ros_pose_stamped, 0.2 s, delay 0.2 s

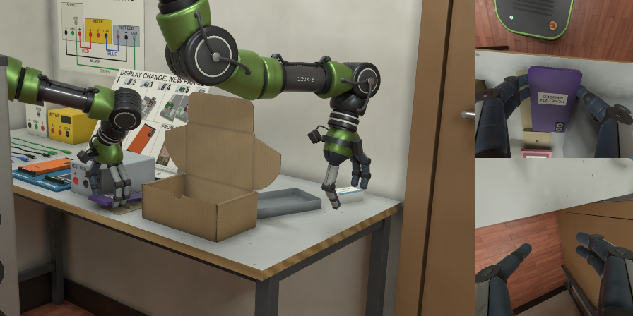R 555 -364 114, 34 3 -94, 94 -1 34, 68, tips 0 -43 145, 12 42 146, -12 42 146. L 319 162 28, 0 1 -100, -7 100 1, 66, tips 0 41 145, 12 -41 147, -12 -41 146. Base. Camera -547 -1088 494, 71 67 -24, 69 -72 3
right_pose: {position: {x: 0.5546, y: -0.3637, z: 0.1139}, orientation: {x: 0.697, y: 0.696, z: 0.132, w: 0.113}}
right_gripper: {position: 0.0678}
right_thumb: {thumb_x: 0.0000, thumb_y: -0.0433, thumb_z: 0.1452}
right_index: {index_x: 0.0115, index_y: 0.0416, index_z: 0.1464}
right_middle: {middle_x: -0.0115, middle_y: 0.0416, middle_z: 0.1464}
left_pose: {position: {x: 0.3189, y: 0.1622, z: 0.0276}, orientation: {x: -0.035, y: 0.999, z: 0.005, w: 0.002}}
left_gripper: {position: 0.0657}
left_thumb: {thumb_x: 0.0000, thumb_y: 0.0413, thumb_z: 0.1449}
left_index: {index_x: 0.0115, index_y: -0.0414, index_z: 0.1467}
left_middle: {middle_x: -0.0115, middle_y: -0.0415, middle_z: 0.1465}
base: {forward: 0.0000, left: 0.0000, turn_left: 0.000}

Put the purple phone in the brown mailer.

right_pose: {position: {x: 0.5543, y: -0.3637, z: 0.1141}, orientation: {x: 0.697, y: 0.696, z: 0.132, w: 0.113}}
right_gripper: {position: 0.0681}
right_thumb: {thumb_x: 0.0000, thumb_y: -0.0436, thumb_z: 0.1452}
left_pose: {position: {x: 0.3173, y: 0.1586, z: 0.0530}, orientation: {x: -0.035, y: 0.999, z: 0.006, w: 0.002}}
left_gripper: {position: 0.0507}
left_thumb: {thumb_x: 0.0000, thumb_y: 0.0134, thumb_z: 0.1388}
left_index: {index_x: 0.0115, index_y: -0.0174, index_z: 0.1427}
left_middle: {middle_x: -0.0115, middle_y: -0.0183, middle_z: 0.1426}
base: {forward: 0.0001, left: 0.0000, turn_left: 0.000}
